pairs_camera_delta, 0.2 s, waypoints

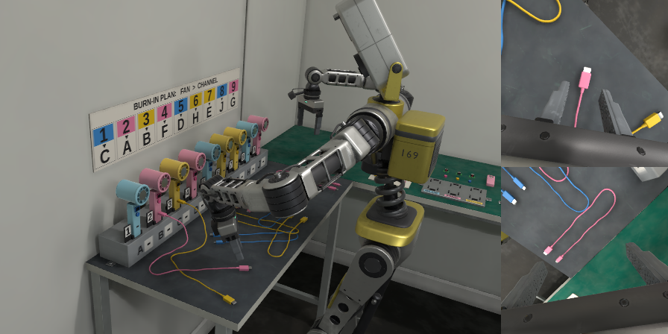R 233 -161 1923, -6 92 38, -46 -36 81, 110. L -34 239 1356, 30 87 39, 7 39 -92, 42. Base. Camera 808, 6 -92 -39

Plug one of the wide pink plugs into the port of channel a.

R: position x=+0 y=+0 z=+0 rotation rx=+0.1 ry=-0.1 rz=+0.8 | L: position x=+10 y=+32 z=+12 rotation rx=+0.5 ry=+4.0 rz=-7.1 grip=-15 | base forward=+0 left=+0 turn_left=+0.0
